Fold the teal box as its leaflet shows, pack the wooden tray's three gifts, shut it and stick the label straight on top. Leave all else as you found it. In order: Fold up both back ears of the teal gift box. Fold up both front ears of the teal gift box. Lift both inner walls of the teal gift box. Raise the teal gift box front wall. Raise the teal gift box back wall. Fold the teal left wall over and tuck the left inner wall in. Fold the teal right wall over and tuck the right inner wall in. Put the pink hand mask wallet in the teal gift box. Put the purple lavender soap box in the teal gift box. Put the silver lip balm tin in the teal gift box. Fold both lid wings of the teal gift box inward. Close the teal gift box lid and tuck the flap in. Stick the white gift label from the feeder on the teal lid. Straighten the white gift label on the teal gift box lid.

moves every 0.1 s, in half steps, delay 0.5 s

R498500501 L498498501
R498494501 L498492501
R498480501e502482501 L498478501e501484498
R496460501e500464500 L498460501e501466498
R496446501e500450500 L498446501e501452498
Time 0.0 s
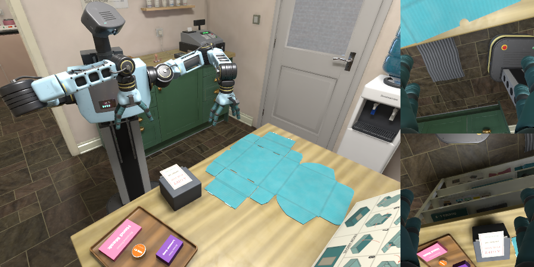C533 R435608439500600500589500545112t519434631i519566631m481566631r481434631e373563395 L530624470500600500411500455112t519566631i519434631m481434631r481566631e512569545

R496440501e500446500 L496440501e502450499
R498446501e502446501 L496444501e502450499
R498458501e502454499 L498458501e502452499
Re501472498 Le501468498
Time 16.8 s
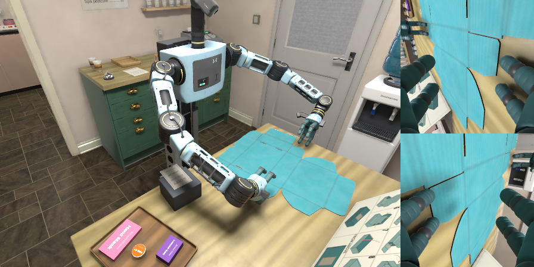C533 R562651393557553563536415539069t519458631i519543631m481543631r481458631e476597408 L626649463442552437535585538069t519543631i519457631m481458631r481543631e609595553

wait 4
L499500502
hold
Rr500498500
hold
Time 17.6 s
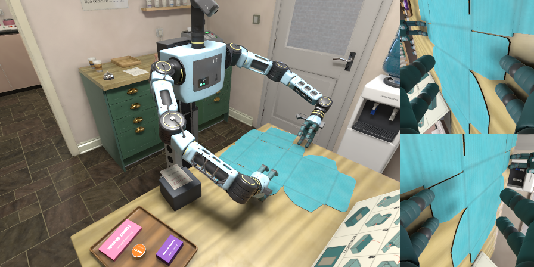C533 R564651395557553563536415539070t519457631i519543631m481543631r481457631e477597408 L625651463443552437535585538069t519543631i519457631m481458631r481543631e609595552

hold
R504502501500494500500t500498500 L487500511500494500500
R510504503500490500500 L477504516500490500500
R514504510500490500500 L474504511500490500500
R513502514r500497500 L481502501
R510498515 L485498494
R509496513 L488492492
R507488510t499500501 L490486493r500499500
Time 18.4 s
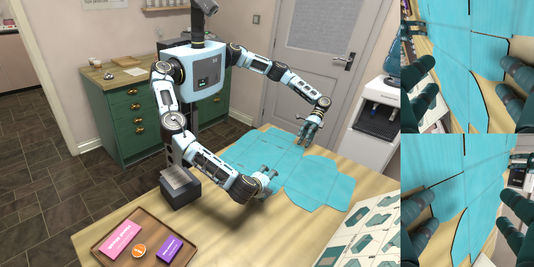C533 R564651395556553564535415540069t519458631i519543631m481543631r481458631e478597408 L624651464444552436535585539069t519543631i519457631m481458631r481543631e609595552

R507478512 L490476493
R506466514t499503501r500501500 L490466491t500495500i500504500m500504500r500495500
R508458517t500506501r500503500 L487456488t500491500i500509499m500509499r500489500
R511452522t500508501r500505500 L480450482t500490500i500510499m500510499r500488500
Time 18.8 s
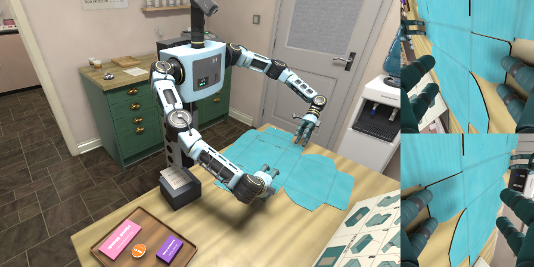C533 R565651395553554565535416542072t519455630i519543631m481543631r481455631e483597410 L623651465447554435534584541071t519544631i519457631m481458631r481544631e609595558

R517448528t500510501r500506500 L475448477t500488500i500509499m500509499r500486500
R525448536t500512501 L467452468r500487500
R529452539t500514501r500502500e497484495 L466456466t500502501i500490500m500490500r500505500
R524456532t501512501 L476458475t500507501
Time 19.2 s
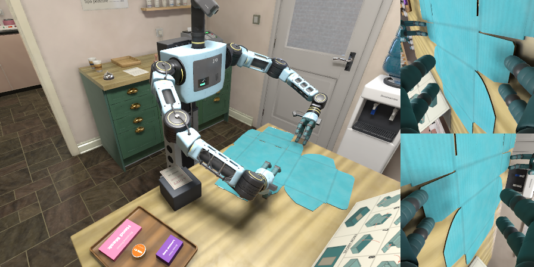C533 R566647396553555565535416542077t518450631i519543631m481543631r481452631e481596408 L622647464446554435534584541072t519547631i519459631m481459631r481546631e609593560

R516466523 L493464494t500510501
R522498531t501500500 L522496527t500507501
R534534549t500495500 L539536552t500501500
R542556557t500494500 L540580557
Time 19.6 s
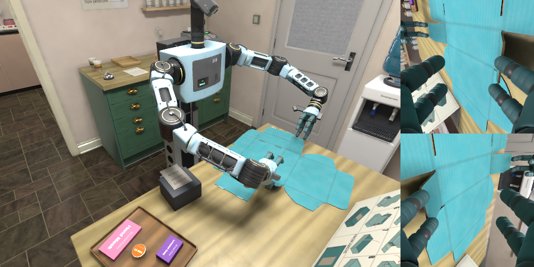C533 R568638399553555565535416542072t518455631i519543631m481543631r481457631e478592406 L619638460447554435535584541050t519535630i519468630m481468630r481533631e610590561

R539556552 L530600542t500498500
R533550545 L507578510t500499500
R527548537 L485542486t500499500e496516478
R516546525 L471510471e501502480
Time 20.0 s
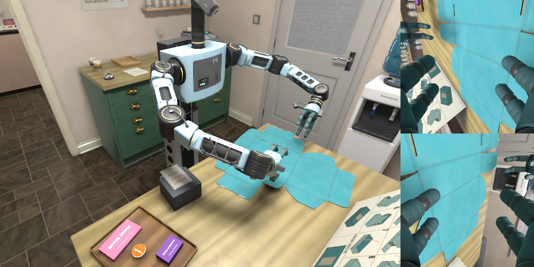C533 R573635404554553565534415541064t519463632i519543631m481543631r481457631e477590406 L619634461446553434534585541072t519546631i519457631m481457631r481543631e610589561

R506544514 L469492469
R500530506 L473470472
R498516501 L478452475
L475442472
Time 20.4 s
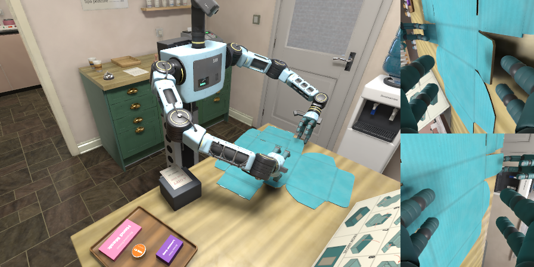C533 R580645413554553566534415541069t519458632i519543631m481543631r481457631e483596409 L624649466445552434533586540070t519544631i519457631m481457631r481543631e609595560

Rt500496500r500497501 L468442464r500499500
Rt500495500r500495501 L460454456
Rt499494500 L454466448r500498500
Rt499493499r500494500 L450486442r500497500e502496463
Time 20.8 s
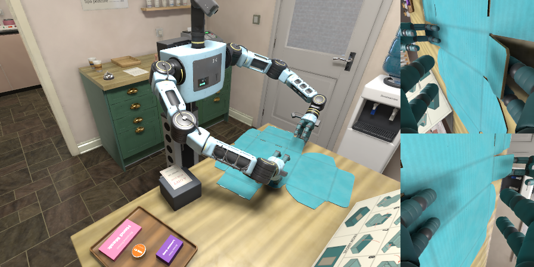C533 R582651415554553566533415541067t519460631i519543631m481543631r481459631e486599412 L619647461446552434534585540070t519543631i519457631m481457631r481544631e609594558

Rt499492499r500493500 L448502440
Rr500492500 L452524443r500497500
Rt500492500 L458542451r500497500
Rt500492500r500492500 L467560462
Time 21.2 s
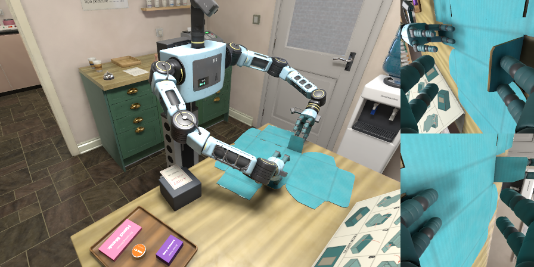C533 R582651415554553565534415541066t519461631i519543631m481543631r481461631e486599412 L614638455446553434534585540070t519543631i519457631m481457631r481545631e610592558

Rt500491500r500491500 L476566473
Rt500491499r500491499 L485550486
Rt500490499r500490499 L493526494r500501500
hold
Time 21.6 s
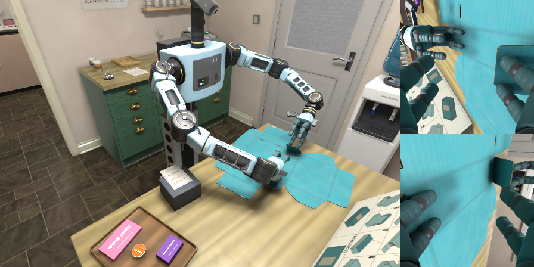C533 R582651415554553565534415541067t518460631i519543631m481543631r481460631e487599412 L606639445446552434534585540070t519543631i519457631m481457631r481543631e610592552

Rr500490499 Lt500503500r500503500
Lt500504500r500504500
Rt500490500 Lt500505500r500505500
Rr500490499
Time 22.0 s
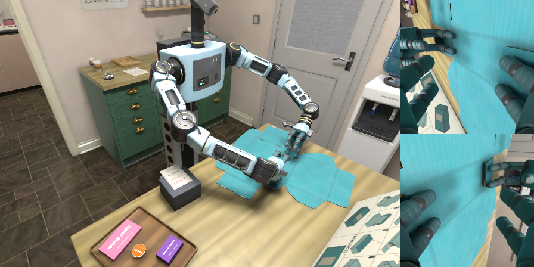C533 R582651416554553565534415541068t518459631i519543631m481543631r481459631e487599412 L602648440446552434533585540068t519541631i519457631m481457631r481541631e607597546

R496502499 Lt500506500r500506500
R499476498500502500500r500490499e491484489 Lr500507500
R498446493500504500500t500490499r500490499e479472480 Lt500507500
R484434475501508498500r500494500e462468473 Lr500508501
R470440458501512498500t500504500r500504501 Lt500508500
R459454445t500508501r500507501 L496506499r500509500
R455464438502506501500r500507501 Lt500508500
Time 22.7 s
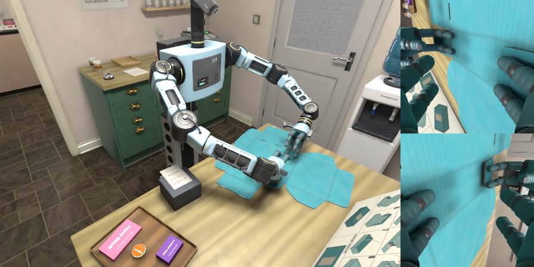C533 R582651416554553566534415541069t518458631i519543631m481543631r481457631e487599412 L602649440446553434534585540067t518540631i519457631m481457631r481540631e607598545

R446486427t500504500 Lr500509500
R438514416 Lt500508499
R444554426r500501500 Lt500509499r500509499
R462580450 Lr500510499
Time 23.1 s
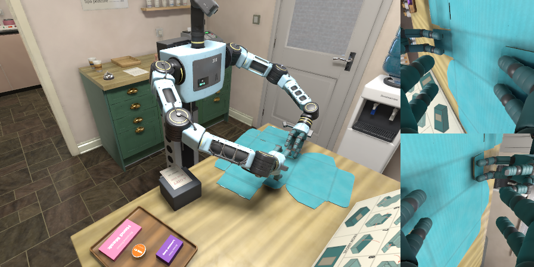C533 R580642412557553563535415540078t518449630i519543631m481543631r481450631e481594408 L602648440446553434533585541068t519541631i519457631m481457631r481541631e607597546

R491570489
R513542520e520512510
R524512534 Lt500509500r500510500
R524494534
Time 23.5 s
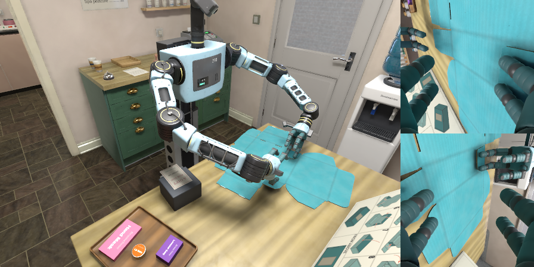C533 R571638400559553562536415538070t518457631i519543631m481543631r481456632e476593406 L602648440446553434534585541068t519542631i519457631m481457631r481541631e607597546

R521472529
R518454526 Lr500511499
R521442531 Lt500509499
R527444539
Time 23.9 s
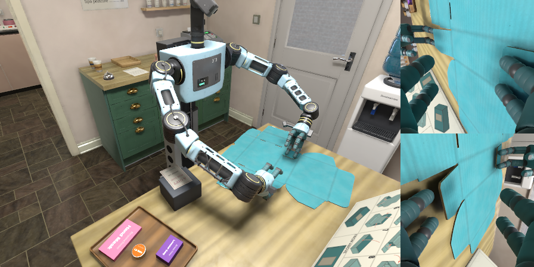C533 R568649395558552562536415538070t518457631i519543631m481543631r481456631e481597409 L602648440446553434534585541069t519542631i519457631m481457631r481542631e607597546

R535456547
R541468555 Lt500509499r500511499
R545486562t500502501e520494503
R546504565e525500507 Lt500510499
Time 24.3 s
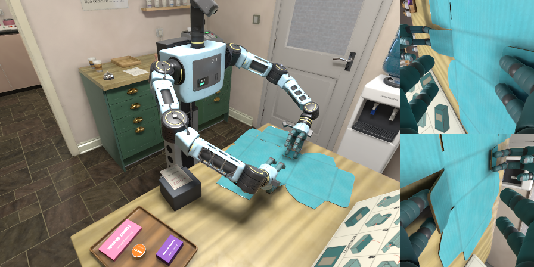C533 R572646400558553562536415538070t518457631i519543631m481543631r481457631e479596408 L602648440446553434534585541069t519542631i519457631m481457631r481542631e607597546

R544526560 Lr500511499
R539544552t500502500
R529558539
R519564528 L499508502r500512499
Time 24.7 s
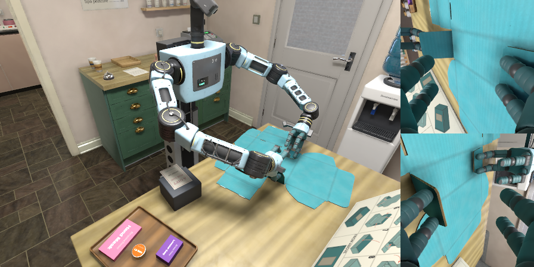C533 R577638408558553562536415538071t518456631i519543631m481543631r481457631e478593407 L602648440446553434534585541069t519543631i519457631m481457631r481542631e607597545

R510550515 L499508510500494500500
R506524508 L501504519500490500500e507492529
R503480505t500499500 L499480518500490500500t500509500
R502446507e492472485 L498450514
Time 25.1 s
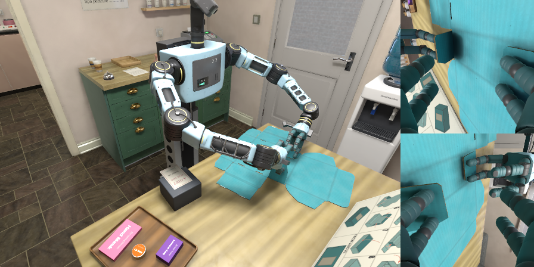C533 R585641418558553562536415538070t518457632i519543631m481543631r481457631e482594408 L602648440446553434534585541070t519543631i519457631m481457631r481543631e607597545

R493416494e479458478 L506420516r500508499
R479404478t500498500e476452475 L515404529t500496500r500496500
R465408461501498498500t500499500 L525408544t500492500r500491500
R453422452501496498500 L531422559
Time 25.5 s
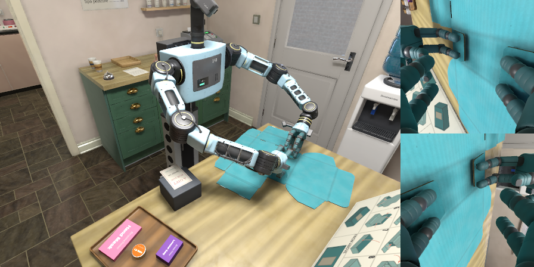C533 R587649421558552562536415538067t519460631i519543631m481543631r481459631e486599411 L602648440448553433533585541070t518543631i519457631m481457631r481543631e608597548

R429446455500494500500 L521448581t500496500
R405470469500494500500 L503470601
R385490489500492500500 L477490612r500498500
R378504507e395490490 L458504615
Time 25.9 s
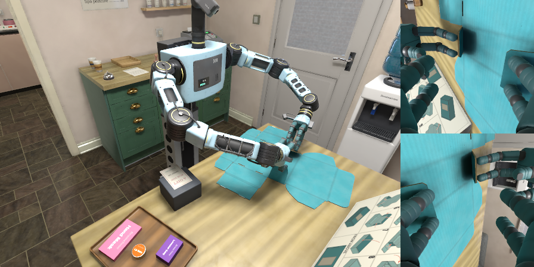C533 R587638421558553562537415538070t518457631i519543631m481543631r481457631e482593408 L603637444450553431531585542077t519551631i519457631m481457631r481552630e610591554

R378516520502492501500 L445516609
R380524527502492501500 L438524605
R383528532502492501500 L436528603
R383530534500492500500 L434530602
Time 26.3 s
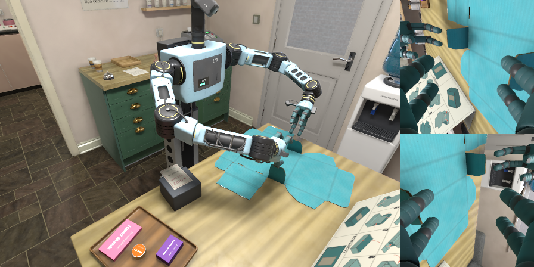C533 R577627413557553563535415539070t518457631i519543631m481543631r481457631e473588404 L607627456450553431531585542070t519544631i519457631m481457631r481544630e610585566

R382532536500492500500 L432530602
R384534536 L431534599
R395548535502492501500 L436546590
R408564533 L443562580
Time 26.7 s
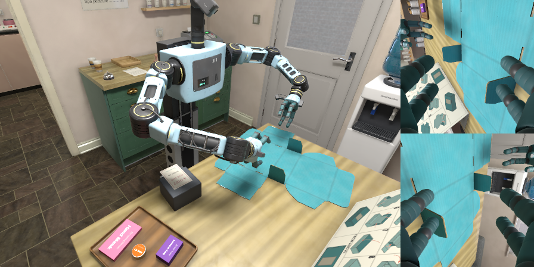C533 R556629415555552565534415540070t518457631i519543631m481543631r481457631e454587403 L599628475450553431532585542070t519543631i519457631m481457631r481543630e605582585

R431576524 L457574559
R456574517499496502500 L471574538
R476552510 L486552521
L493526510
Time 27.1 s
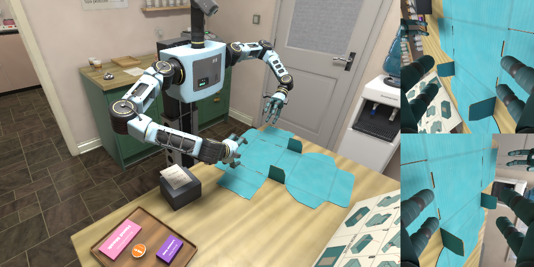C533 R536634421553553567532415542070t518457631i519543631m481543631r481457631e436585407 L588634492450553431532585542070t519543631i519457631m481457631r481543630e597576599

hold
hold
R498500501 L498500501
hold
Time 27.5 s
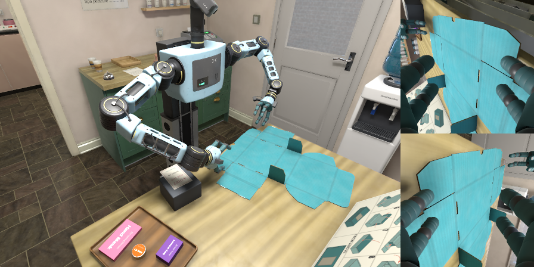C533 R523645425551552568531415542070t518457631i519543631m481543631r481457631e429585411 L580645503450552431531585542070t519543631i519457631m481457631r481543630e593574603

hold
L500500500
L500500500
hold
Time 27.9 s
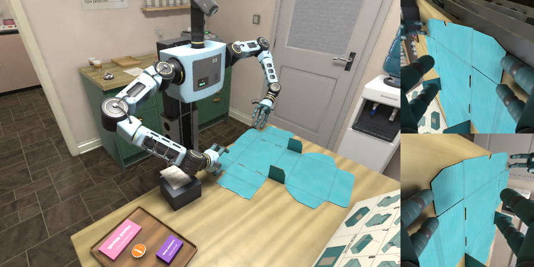C533 R522649426550553569531415542070t518457631i519543631m481543631r481457631e429586411 L579648504450552431531585542070t519543631i519457631m481457631r481543630e593574602

hold
R500510506 L496510499
R503520511500502500500 L495520496
R508518517 L490520491
R511510520e509504496 L487510486
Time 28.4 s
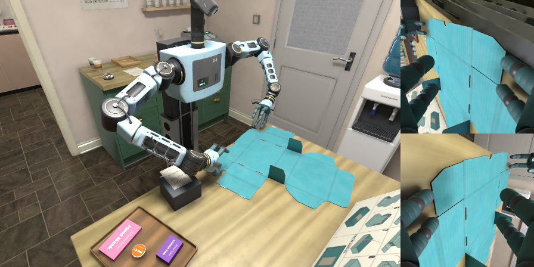C533 R522649426550553569531415542070t518457631i519543631m481543631r481457631e429586411 L579649504449553432531585542070t519543631i519457631m481457631r481543630e593575602

R513504522e510498494 L486502484
R511502520 L488500484r500501501
R508498515 L489496489r500502501
R507494512t500499500r500499500 L491492489
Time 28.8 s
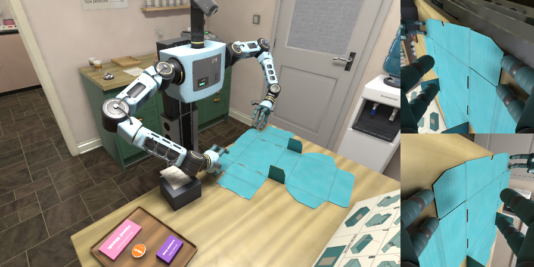C533 R522651427550553568532415542070t518457631i519543631m481543631r481457631e430586411 L579651504449553432531585542070t519543631i519457631m481457631r481543630e594576601

R507486512 L492484492t500498501
R507478512t500502500 L492476492497502503500t500497501r500499502
R506468514r500503500 L491466489t500495501r500497502
R508458517t500506500r500505500 L487458488t500493500r500495501
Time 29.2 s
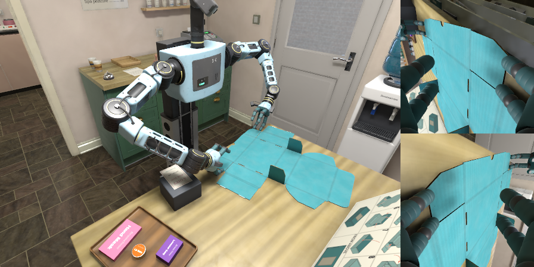C533 R524651429551554567532416543070t518457631i519543631m481543631r481457631e431586410 L578651502450554432532584543071t519545631i519457631m481457631r481543630e595577600

R511452522r500507501 L480452482t500491500r500493501
R517450528t500508501r500508501 L476450475r500492500
R523452536t500509501r500508501 L470450467t500491500r500492500
R526454540r500508501 L467452462t500491501r500492501
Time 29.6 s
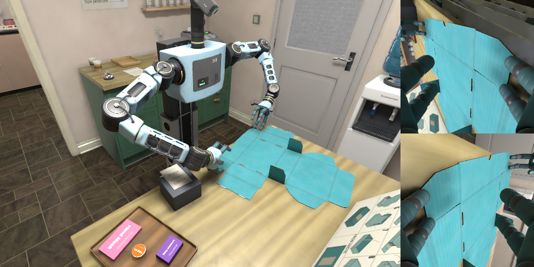C533 R524649430550554567533416543075t518452631i519543631m481543631r481452631e430585410 L577649501450554432532584543075t519548631i519457631m481457631r481548631e595576601

R522458533t500507501r500506501 L473456470r500494501
R506464514 L481464480r500498501
R479496478t500499500r500499500 L475498470t500502500r500501500
R456536448t500496500r500497500 L459534453t500505500r500504500
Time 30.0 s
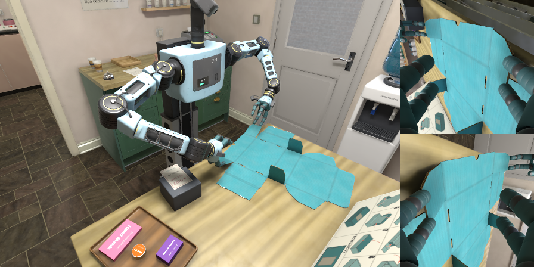C533 R526640432550555567533417544073t518454630i519543631m481543631r481454631e429583411 L576641499450555433533584544072t519545631i519457631m481457631r481545631e594574602

R455580444t500495500r500496500 L453556443e542558437
R470600458 L459556447t500504499e536550444
R492580492 L467550455r500502499e530540446
R510542517 L470548465t500501500
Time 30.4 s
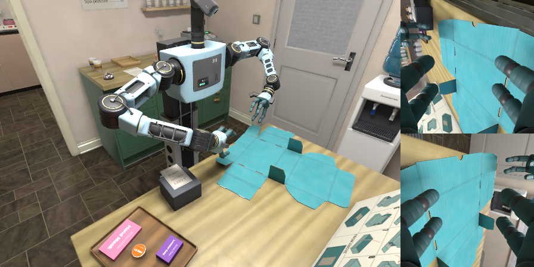C533 R529634436550554568532416543065t518462632i519543631m481543631r481461631e429582410 L572634494449553432532585543064t518537632i519457631m481457631r481538632e594574601

R519510534 L479546478
R523492537 L490546493
R520472533 L496532501
R520452526
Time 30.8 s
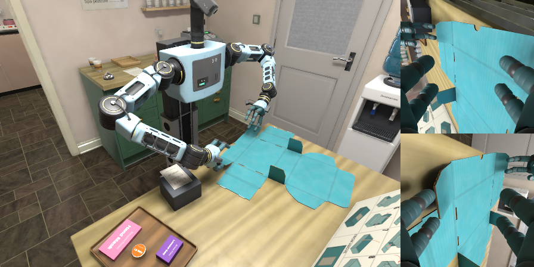C533 R523647427551552569531415542069t518457631i519543631m481543631r481458631e428584411 L565642484449552432531585542069t518543631i519457631m481457631r481542632e600582593

R521442531
R529444539 L498504499t500504500r500504501
R534454549 Lt500505500
R541468555e527498487 Lt500506500r500506501
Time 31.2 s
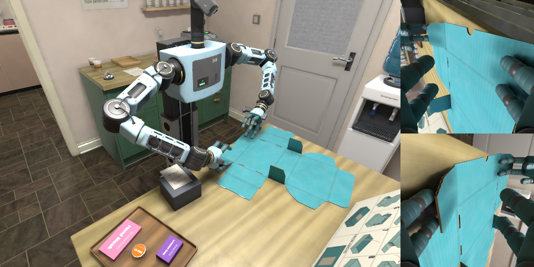C533 R526649432551553568532415542070t518457631i519543631m481543631r481458631e431586410 L562650481449552432531585542069t518543631i519457631m481457631r481543631e603588586

R544486560e537508485 Lt500507499
R545502562t500501499r500501499 Lt500508500r500508500
R542524559
R539542554 Lt500509500r500509500
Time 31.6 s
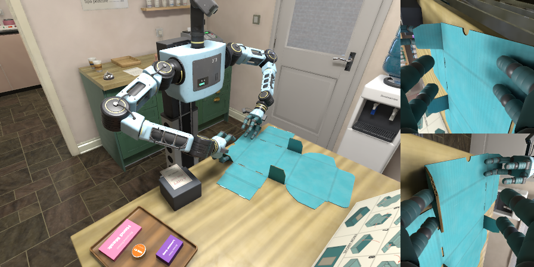C533 R530640438551553568532415542070t518457631i519543631m481543631r481457631e431585410 L562651481449553432532585542066t518539631i519457631m481457631r481539631e603589586

R530558542 Lt500509499r500510499
R521564531 Lt500510499
R510550517t500499501 Lt500510499r500511499
Lt500511499r500511499
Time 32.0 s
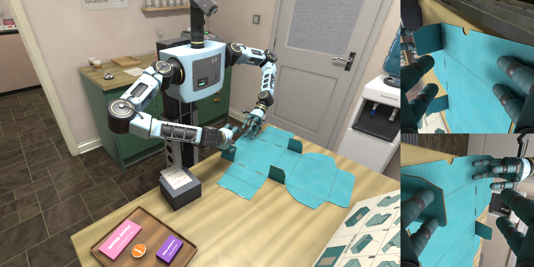C533 R538638448550553568532415542070t518457631i519543631m481543631r481457631e436586408 L562651481449553432532585542066t518540631i519457631m481457631r481539631e603589586

Lr500512499
Rr500497501 Lt500511499
Rt500495500 Lt500511500
Rr500495501 Lt500512500r500512500
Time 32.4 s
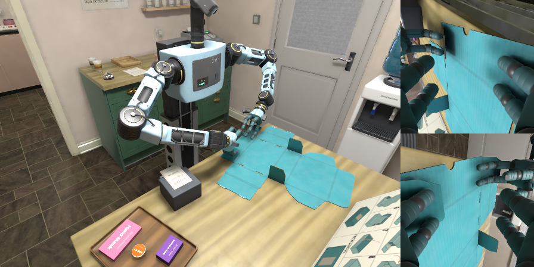C533 R543648455551553568532415542069t518458631i519543631m481543631r481458630e443592407 L562651481449553432531585542067t518540631i519457631m481457631r481540631e603589586

Rt500494500
Rt500493500r500494501 L501502502r500513499
Rr500493500 L506474510
Rt501492500 L512446518t500512499
Rr500492500 L523434536
Rt500491499r500491500 L532442548t500496500r500496500
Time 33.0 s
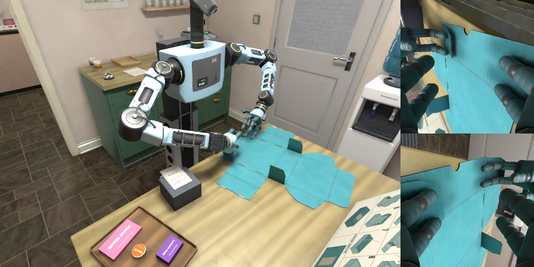C533 R543649455551553568532415543066t518460631i519543631m481543631r481460631e444593407 L562651481449553432532585542068t518542631i519457631m481457631r481541631e603589586

Rt500491499 L538454556t500491501r500491501
Rt500491499r500491500 L544462560
Rt500491499r500491500 L554484573t500495500
R499508502t500490500r500490500 L562512584r500497500
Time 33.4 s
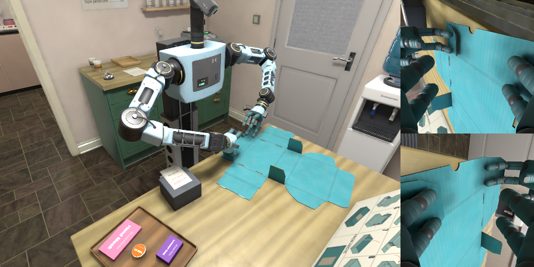C533 R543649455551553568532415542067t519460631i519543631m481543631r481460631e444593407 L563646482449553432531585542079t518552631i519457631m481457631r481552630e602586588

L554552573
Rt500490499r500490499 L538580550
L511570513
Rt500489499r500489499 L488540484
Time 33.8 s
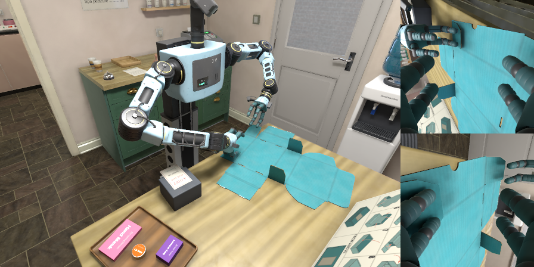C533 R543649455551553568532415543068t519459631i519543631m481543631r481459631e444593407 L570638492449553432532585542072t518545631i519457631m481457631r481545631e597578598

L476510468
L472492467
Rr500488499 L478472473
Rt500488500 L482452476
